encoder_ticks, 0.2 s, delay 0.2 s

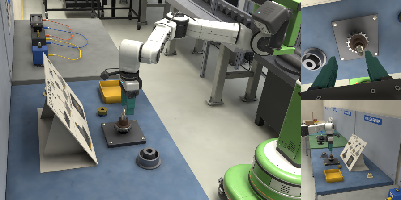R joints 31 94 -92 88 94 -88 -122, 934 64 144, 0 0 -100, -1 -100 0, 60. Torso joints 406. Base. Camera 1286 1124 816, -33 -80 -49, -94 34 8
2395,3114,996,3044,3115,1052,657,60,406,0,0,2048

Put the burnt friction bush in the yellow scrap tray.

2409,3048,950,3020,3055,1100,624,20,412,0,0,2048
